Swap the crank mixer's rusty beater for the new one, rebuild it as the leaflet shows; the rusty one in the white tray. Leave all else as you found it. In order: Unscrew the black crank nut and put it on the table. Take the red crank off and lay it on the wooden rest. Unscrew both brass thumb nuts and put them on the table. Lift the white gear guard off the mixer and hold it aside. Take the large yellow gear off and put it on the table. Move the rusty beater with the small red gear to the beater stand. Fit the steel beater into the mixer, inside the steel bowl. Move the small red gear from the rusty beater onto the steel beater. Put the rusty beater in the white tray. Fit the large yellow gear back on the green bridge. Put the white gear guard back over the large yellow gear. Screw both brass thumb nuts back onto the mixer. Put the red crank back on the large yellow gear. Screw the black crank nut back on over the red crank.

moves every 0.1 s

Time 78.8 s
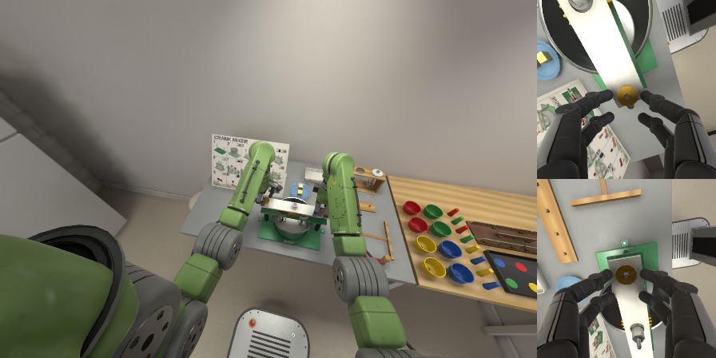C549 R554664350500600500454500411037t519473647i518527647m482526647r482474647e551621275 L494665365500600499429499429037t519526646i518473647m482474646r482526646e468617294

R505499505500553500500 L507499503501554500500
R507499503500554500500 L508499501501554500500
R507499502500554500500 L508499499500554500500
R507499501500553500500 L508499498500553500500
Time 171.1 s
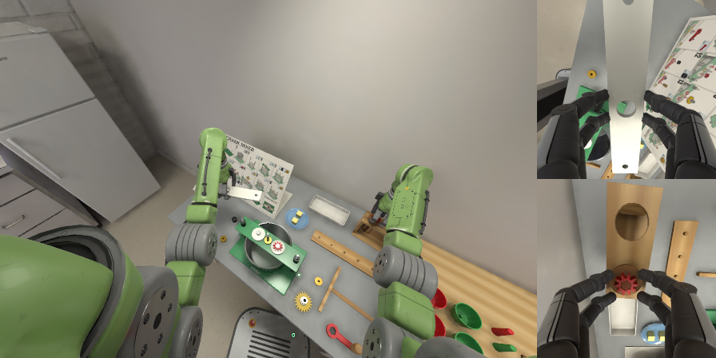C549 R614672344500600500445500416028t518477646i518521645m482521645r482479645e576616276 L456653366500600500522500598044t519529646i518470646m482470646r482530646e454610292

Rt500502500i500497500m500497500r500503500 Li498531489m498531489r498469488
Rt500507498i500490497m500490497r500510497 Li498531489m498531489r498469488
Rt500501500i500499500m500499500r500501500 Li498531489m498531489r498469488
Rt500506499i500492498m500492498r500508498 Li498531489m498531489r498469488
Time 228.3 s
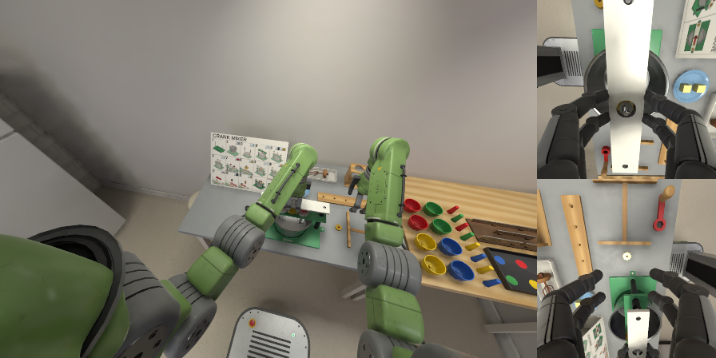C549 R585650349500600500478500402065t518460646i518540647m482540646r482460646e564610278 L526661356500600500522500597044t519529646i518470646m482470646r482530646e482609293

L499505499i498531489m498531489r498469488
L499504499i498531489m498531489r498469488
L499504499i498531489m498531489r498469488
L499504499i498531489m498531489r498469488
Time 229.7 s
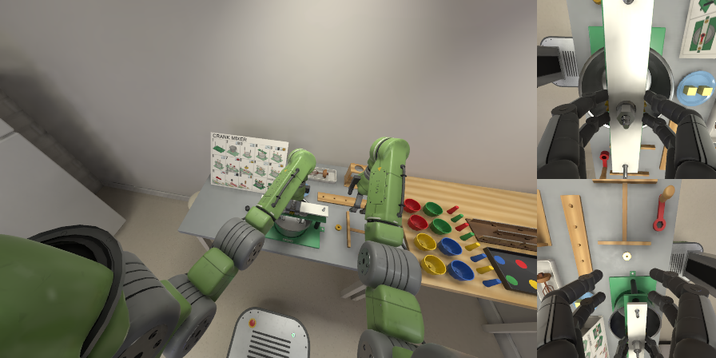C549 R585650349500600500478500402065t518460646i518540647m482540646r482460646e564610278 L526666356500600500522500597044t519530646i518470646m482470646r482530646e481612293

Re500493500 L499498499t500501500i500499500m500499500r500501500e501501501
Lt500501500i500499500m500499500r500501500e501504503
Lt500502500i500499500m500499500r500501500
Lt500502500i500498500m500498500r500502500
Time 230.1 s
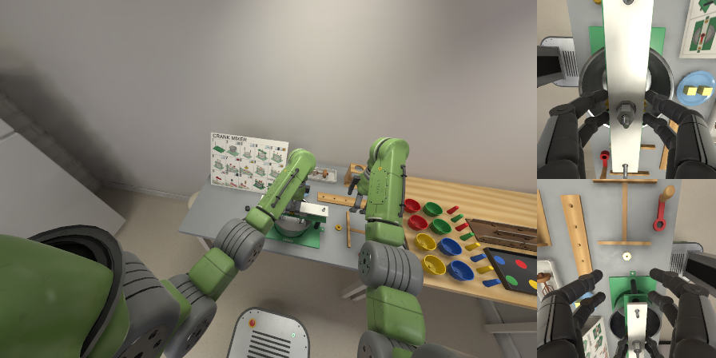C549 R585650349500600500478500402065t518460646i518540647m482540646r482460646e564609277 L526666356500600500523500597049t519532646i518467646m482468646r482532646e482613293

Lt500506500i500495500m500495500r500505500
Lt500507500i500493500m500492500r500508500
Lm500494500
Lr500504500
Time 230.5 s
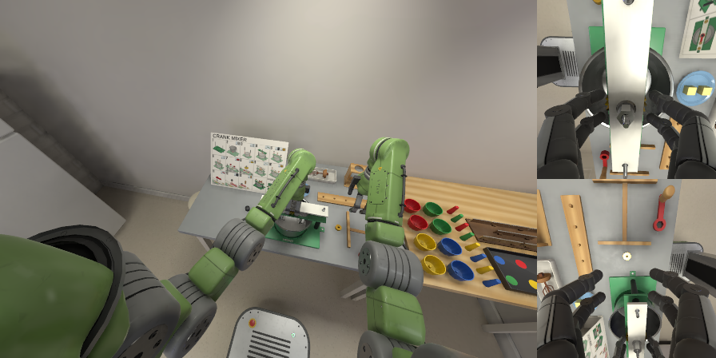C549 R585650349500600500478500402065t518460646i518540647m482540646r482460646e564609277 L526666356500600500522500597062t519539646i518461646m482461646r482539646e482613293

hold
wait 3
R498509499t500506500i500494500m500494500r500506500 L499487498500498500500t500499500i500502500m500502500r500498500
R497521499t500511500i500489500m500489500r500511500 L498475497500494500500t500493499i500511499m500510499r500490499
R495533499t500512500i500488500m500488500r500512500 L494469490500488500500t500498500i500502500m500502500r500498500
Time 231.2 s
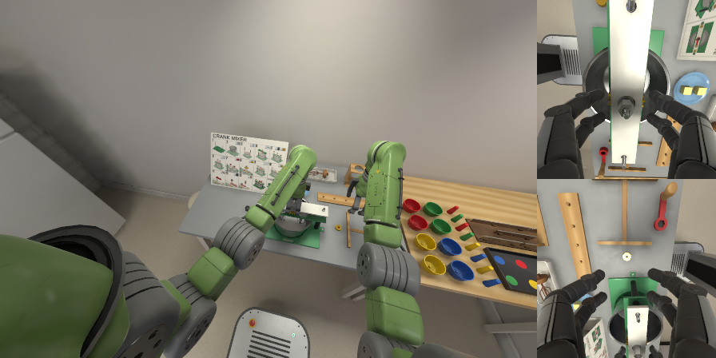C549 R585655349500600500478500402055t518465646i518536647m482536647r482464646e563612277 L526661356500600500518500598059t519538646i518463646m482463646r482537646e482610293

R494543500t500503500i500496500m500496500r500504500 L488469481500482500500t500494499i500508499m500509499r500491499
R493550500t500508498i500487497m500487497r500513497 L480475469500475500500t500501501i500497501m500497501r500502501
R493552500t500502500i500497500m500497500r500503500e498517498 L473482459499470500500e477499468
R493552500t500507499i500491498m500491498r500509498e496521497 L467493452499465500500m500496501e473513463
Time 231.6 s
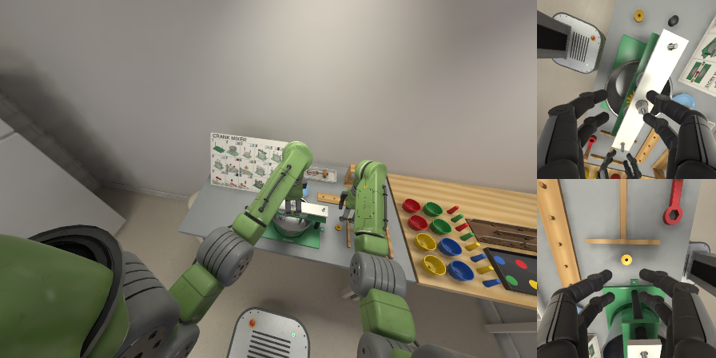C549 R582676349499600499478499402034t518474645i518524645m482524645r482476645e562622275 L518650343501600501483499598054t519535647i518465647m482465646r482534646e474607282

R493550500t500499501i500503501m500503501r500497501e497524499 L464502451499461500500e485512479
R494542500 L462510452498458500500e471526460
R496531501e499508499 L461516456499457500500e469526458
R497521500e499501499 L460524462498457501500e471523460
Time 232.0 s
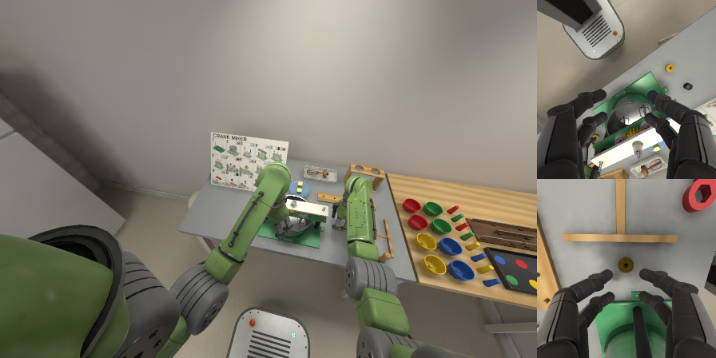C549 R580694350500600500478500402037t518474646i518526646m482526646r482473646e561629275 L502653324501600502429500570056t519536647i518464647m482464647r482536647e460617264

R499509500 L459528470498457501500
R499504499 L460534483499459501500
L462537496499460500500
L467539511499460500500
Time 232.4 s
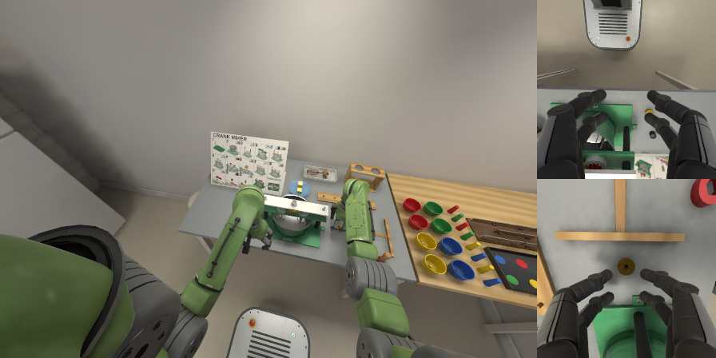C549 R580697351500600500478500402038t518473646i518527646m482527646r482473646e561628276 L485666317501600501401501514056t519536647i518464647m482464647r482536647e452625250

L471539525499459501500
L475538535500460501500
L479536542501461501500
L483533546501463501500
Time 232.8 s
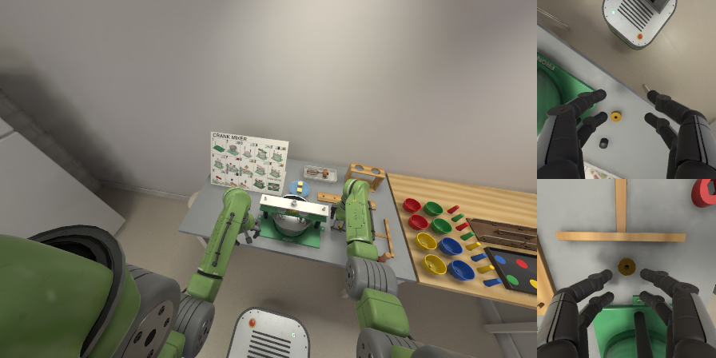C549 R580697351500600501478500402038t518473646i518527646m482527646r482473646e561628275 L474683331500600499411500454056t519536647i518464647m482464647r482536647e455630257

L486530546501466500500
L489524541502473500500
L491519533502480501500
L495512521502488501500
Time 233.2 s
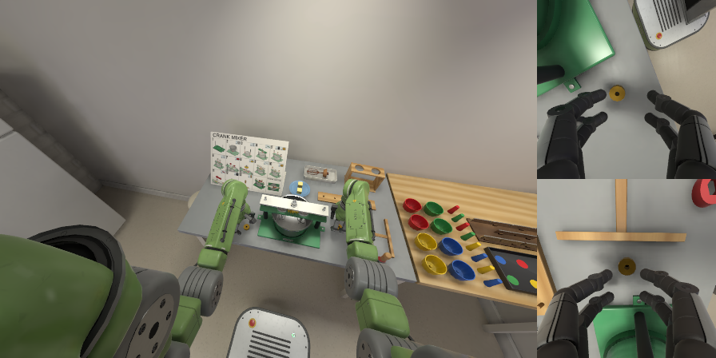C549 R580697350500600501478500402038t518473646i518527646m482527646r482473646e561628275 L469695349500600499438499421056t519536647i518464647m482464647r482536647e457632273

L498505511501494500500
L500501504
L501500500501500500500
hold
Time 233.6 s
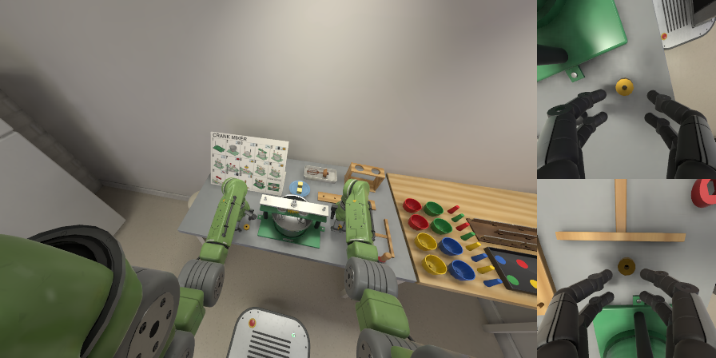C549 R580697350500600501478500402038t518473646i518527646m482527646r482473646e561628275 L468697352500600500443500418056t519536647i518464647m482464647r482536647e457632276

hold
hold
hold
R501500499
L501499499
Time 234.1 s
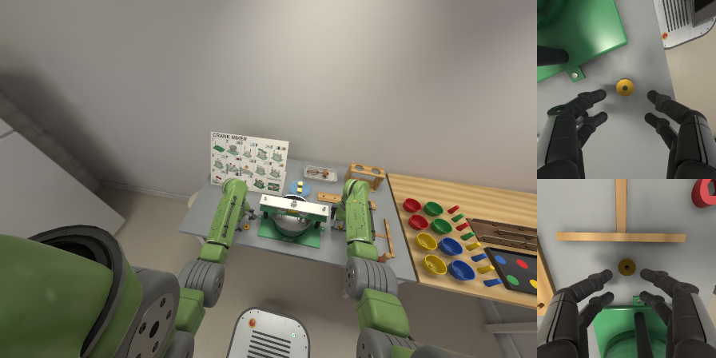C549 R580697350500600500478500402038t518473646i518527646m482527646r482473646e561628275 L469697352500600500442500418056t519536647i518464647m482464647r482536647e457632276

hold
hold
R500499499
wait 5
R500507498 L502502500t500495500i500505500m500505500r500495500
R501514498 L503506500
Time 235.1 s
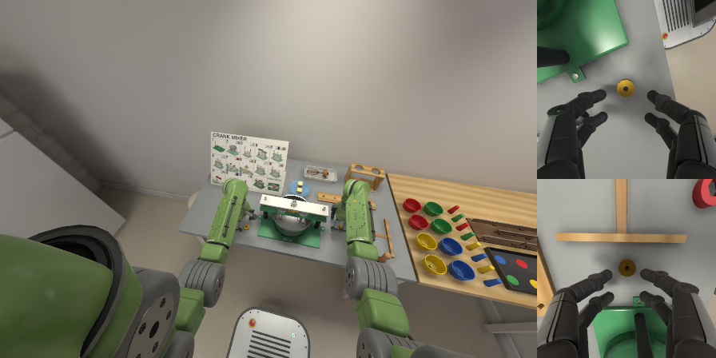C549 R580698350500600500478500402038t518473646i518527646m482527646r482473646e561629275 L469697352500600500442500418055t519535647i518464647m482465647r482535647e457632276

R501516498 L502512499t500494500i500505500m500505500r500495500
R500512499 L500516499t500494500i500505500m500505500r500495500
R499507499 L500513499t500499500i500502500m500501500r500499500
R499502499 L500508499t500493498i500511498m500510498r500490498
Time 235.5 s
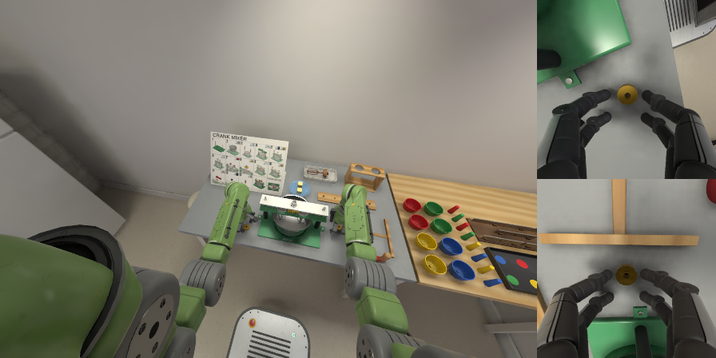C549 R580704350500600500478500402038t518473646i518527646m482527646r482473646e561630275 L470703352500600500442500418042t519528647i518470647m482470647r482530647e457634276

L500504499t500499500i500503500m500502500r500498500
Lt500493498i500509498m500509498r500491498
Lt500502501i500498501m500498501r500502501
hold
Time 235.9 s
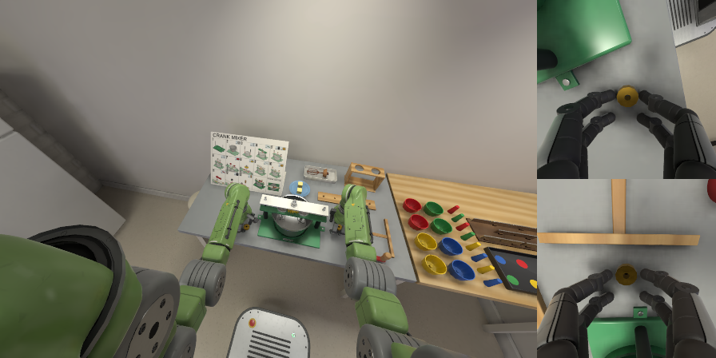C549 R580704350500600500478500402038t518473646i518527646m482527646r482473646e561630276 L470704353500600500442500418031t519524646i518477646m482477646r482523646e457634276

Rt500502500i500498500m500498500r500502500 Lt500499501i500501501m500500501r500500501
Rt500508500i500492500m500493500r500507500 Lt500492500i500508500m500508500r500492500
Rt500511500i500489500m500489500r500511500 Lt500487500i500512500m500512500r500488500
Rt500511500i500489500m500489500r500511500 Lt500497500i500502500m500503500r500498500
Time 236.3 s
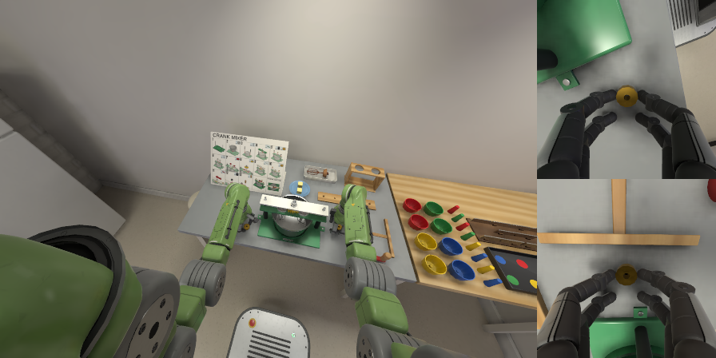C549 R580704350500600500478500402026t518480647i518521646m482522646r482478646e561630275 L470704353500600500442500418025t519520647i518480647m482480647r482519647e457634276

Rt500501500i500499500m500497500r500506500 L499500498t500490495i500517493m500514494r500486494
Rt500515493i500478490m500482492r500518492 Lt500474486i500538478m500533480r500467480
Rt500530483i500457474m500464477r500535477 Lt499462475i500552460m500546464r500453464
Rt500539474i500447459m500455463r500544464 Lm500535472r500465472
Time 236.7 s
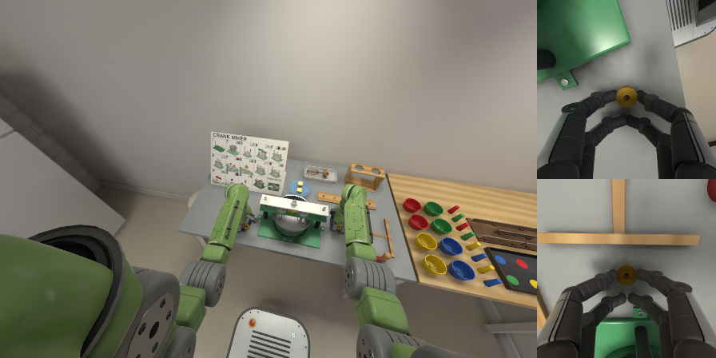C549 R580704350500600500478500402021t518482646i518520646m482506641r482495641e561630275 L470704352500600500442500418021t519518646i518481646m482495640r482505640e457634276

Ri500448460m500465471r500534472 Lt500461474i500553459m500536472r500464472
Rt500539474i500446458m500464471r500535472 Lt501462476m500535473
Rt500538475m500464472r500535473
hold
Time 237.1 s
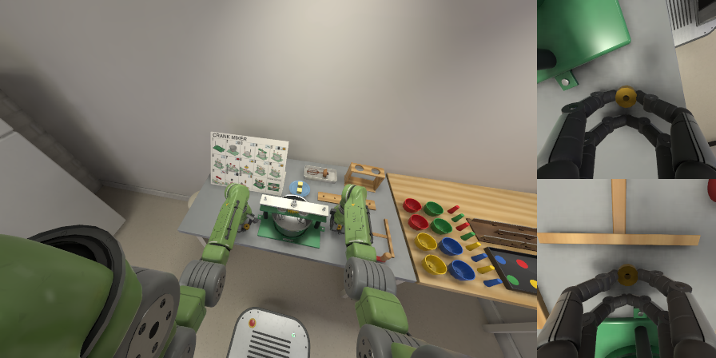C549 R580704350500600500478500402020t518484645i518520646m482505640r482496640e561630275 L470704352500600500442500418020t519517645i518481646m482495640r482504640e457634276

hold
R500488499 L500488499500499500500
R500476500500497500500 L501476499500496500500
R499462502499485500500e500491504 L503462496500483500500
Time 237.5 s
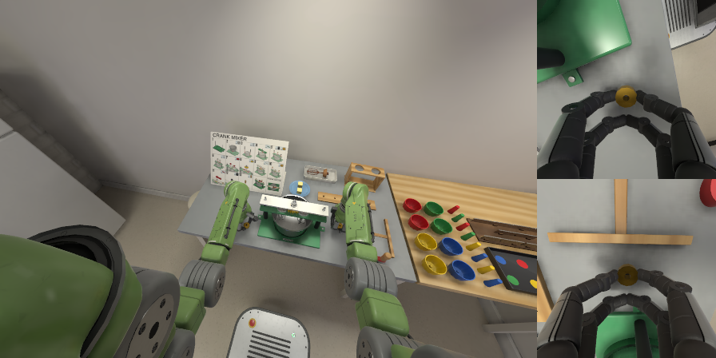C549 R580701350500600501479501402020t518484645i518520646m482505640r482496640e561629275 L470701352500600500444500417020t519517645i518481646m482495640r482504640e457632275

R497452506499471500500e500493505 L506452491500467500500e501483496
R494446512500460500500 L510449489500457500500
R491447516500453500500 L514452488500452500500
R487448518500451500500 L517454491500450500500
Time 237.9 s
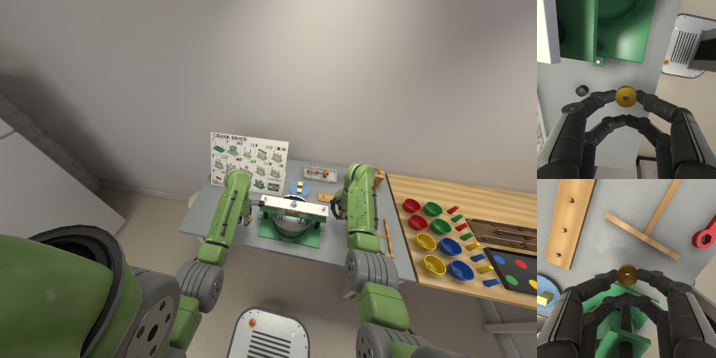C549 R578678355500600501535501406020t518484645i518520646m482505640r482496640e561623280 L474679348499600501501501400020t519517645i518481646m482495640r482504640e458624273

R483451514499451500500 L520457494499450499500
R478455504500452500500 L523459501499450499500e508487515
R473459492500453500500e495486500 L526460508499451500500e512492523
R471468478500456500500e494498499 L528465517500453500500e515485530
